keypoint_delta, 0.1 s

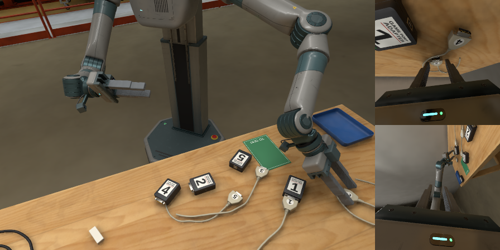R -168 407 650, 97 -2 -23, 13 88 45, 36. L 414 623 388, 60 69 -40, 55 0 83, 52. Camera 645, -5 65 75, 100 7 0

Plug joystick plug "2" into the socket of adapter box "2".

R500500500 L499504500501500500501499500
